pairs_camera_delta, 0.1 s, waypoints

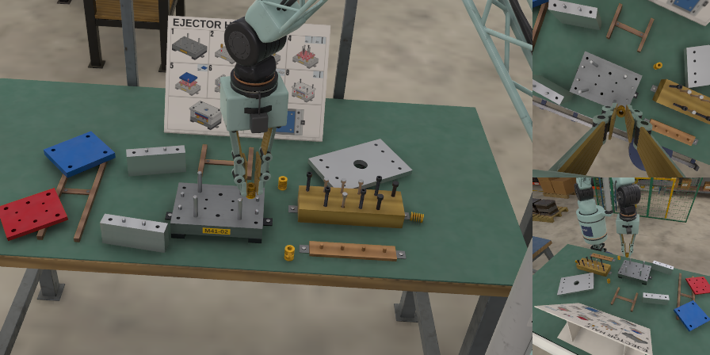R -32 11 1458, -4 78 63, 97 -11 20, 20. Base. Camera 1069, 5 -78 -63

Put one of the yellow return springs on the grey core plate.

position x=-12 y=-4 z=-4 rotation rx=-0.3 ry=-0.5 rz=+0.5 grip=-7 | base forward=+0 left=+0 turn_left=+0.0
